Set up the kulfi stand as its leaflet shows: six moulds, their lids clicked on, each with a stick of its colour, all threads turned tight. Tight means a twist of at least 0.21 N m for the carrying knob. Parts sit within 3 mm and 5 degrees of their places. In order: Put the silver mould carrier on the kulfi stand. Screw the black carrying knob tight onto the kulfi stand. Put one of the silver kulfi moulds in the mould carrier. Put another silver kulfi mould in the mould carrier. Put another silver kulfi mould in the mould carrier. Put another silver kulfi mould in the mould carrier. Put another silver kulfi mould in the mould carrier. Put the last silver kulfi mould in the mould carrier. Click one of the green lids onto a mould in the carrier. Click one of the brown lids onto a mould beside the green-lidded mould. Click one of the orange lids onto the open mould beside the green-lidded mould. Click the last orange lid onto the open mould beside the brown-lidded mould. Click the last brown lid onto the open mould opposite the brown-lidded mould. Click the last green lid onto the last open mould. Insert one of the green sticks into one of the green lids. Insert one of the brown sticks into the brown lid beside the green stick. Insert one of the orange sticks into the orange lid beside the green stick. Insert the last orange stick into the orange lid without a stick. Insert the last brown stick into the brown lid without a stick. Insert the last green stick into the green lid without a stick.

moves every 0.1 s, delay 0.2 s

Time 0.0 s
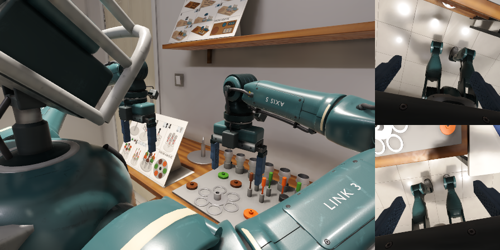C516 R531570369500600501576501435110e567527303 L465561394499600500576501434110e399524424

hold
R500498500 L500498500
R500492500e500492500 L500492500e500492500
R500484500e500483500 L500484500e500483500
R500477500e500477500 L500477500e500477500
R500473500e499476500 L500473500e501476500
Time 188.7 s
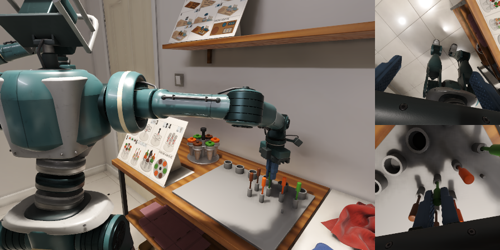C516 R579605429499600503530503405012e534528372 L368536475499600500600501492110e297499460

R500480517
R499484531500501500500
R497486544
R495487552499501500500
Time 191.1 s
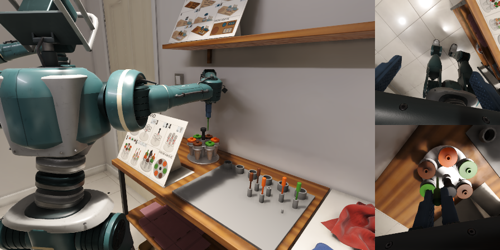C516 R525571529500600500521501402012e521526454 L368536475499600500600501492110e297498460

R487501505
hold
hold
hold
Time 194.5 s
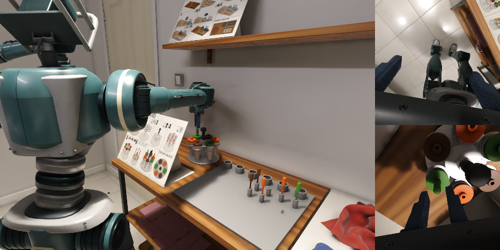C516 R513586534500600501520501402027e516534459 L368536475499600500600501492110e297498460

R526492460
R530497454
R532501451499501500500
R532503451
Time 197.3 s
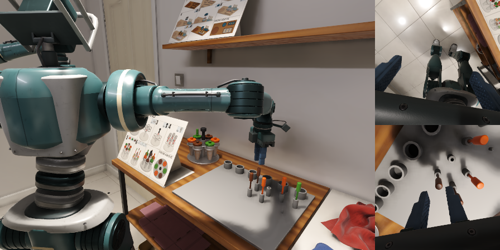C516 R571597438500600501515501401027e535524374 L368536475499600500600501492110e297498460

R500519499
R500516500
R500510500
hold
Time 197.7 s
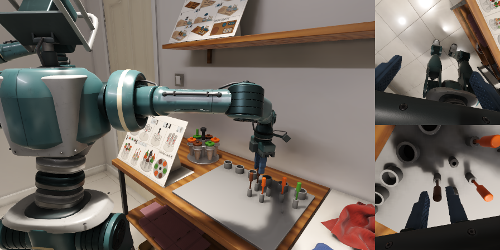C516 R571605438499600503515503401027e536525375 L368536475499600500600501492110e297498460

hold
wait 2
R500500501500500500473
hold
hold
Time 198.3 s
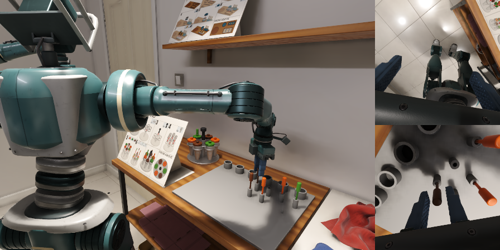C516 R571607438499600503515503401027e536525376 L368536475499600500600501492110e297498460

hold
hold
hold
hold
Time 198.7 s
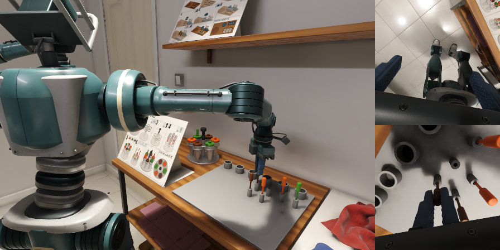C516 R571607438499600503515503401012e536525376 L368536475499600500600501492110e297498460

hold
R500488500
R500476500
R499471500
R498474503500501500500
R494479513500504500500
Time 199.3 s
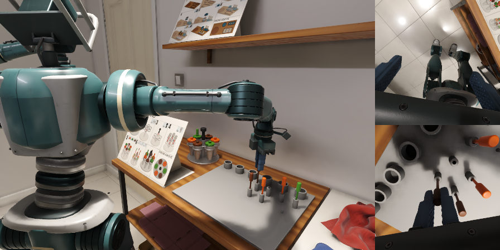C516 R571601438499600503515503401012e535525375 L368536475499600500600501492110e297498460

R489483525499508500500
R482485537499511500500
R478485545499513500500
R477485549500514500500
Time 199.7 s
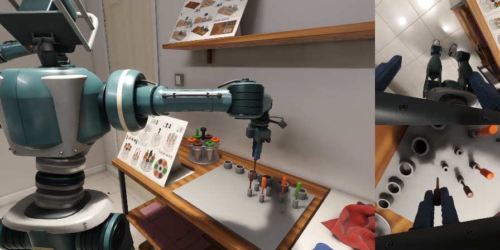C516 R568592445499600503506503400012e536524376 L368536475499600500600501492110e297498460

R476485550500515500500
R476486550500515500500
R476487550499515500500
R476487550499515500500
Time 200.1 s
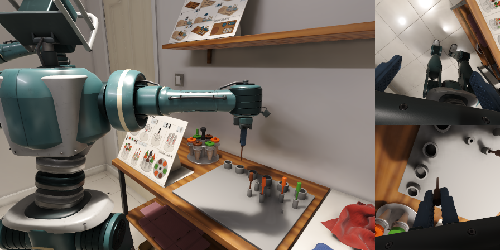C516 R559585466500600502486502401012e540526390 L368536475499600500600501492110e297498460

R476487550500515500500
R476487550500515500500e493501548 Le500500500
R476487550500515499500
R477487550500515499500
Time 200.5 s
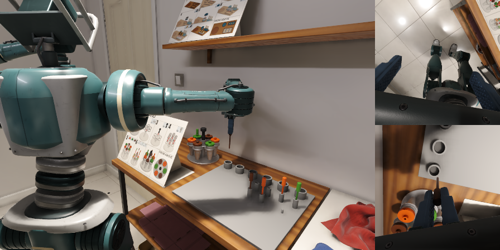C516 R549580488499600501464501407012e540530410 L368536475499600500600501492110e297498460

R476489550500515500500
R476488550500515500500
R476488550500515499500
R476489549500515499500
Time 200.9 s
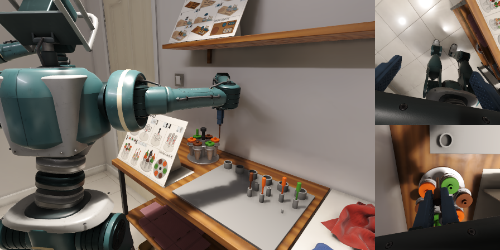C516 R540574509499600501444500417012e535529432 L368536475499600500600501492110e297498460

R478492547500514499500
R483496537500511499500
R489499525500507499500
R495500512
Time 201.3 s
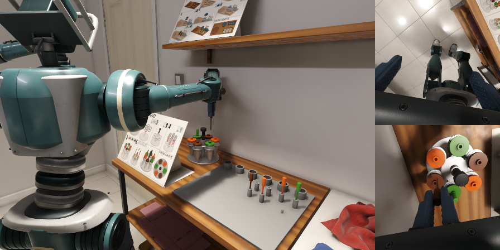C516 R531570530499600500428499431012e521527454 L368536475499600500600501492110e297498460

R499501504501501500500
hold
hold
R500508500
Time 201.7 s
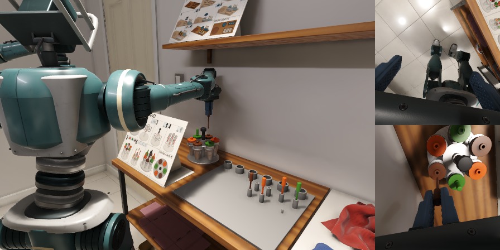C516 R529570534500600500425500434012e513525462 L368536475499600500600501492110e297498460

R501515500
R501517500
R501514500501500500500
R500512500
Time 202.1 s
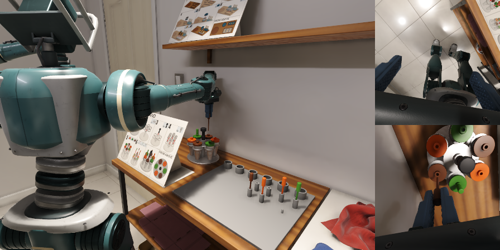C516 R529574534500600500425500434012e514527461 L368536475499600500600501492110e297498460

R501510500
R500511500
R500514500
R500520500
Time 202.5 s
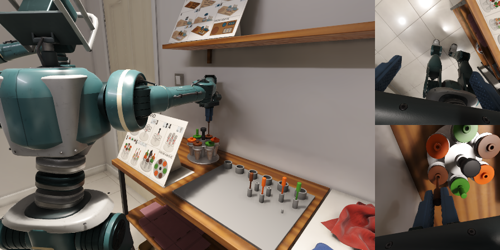C516 R530579534500600501425501434012e515530460 L368536475499600500600501492110e297498460

R500525500
R500527500
R500525500
R500519500
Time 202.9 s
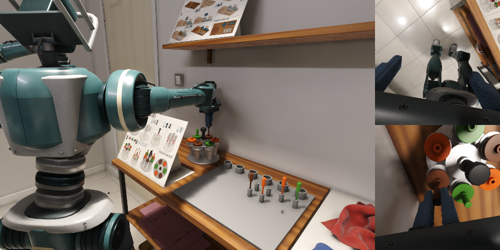C516 R529588534500600501425501434012e515533460 L368536475499600500600501492110e297498460

R500513500
R500506500
hold
hold
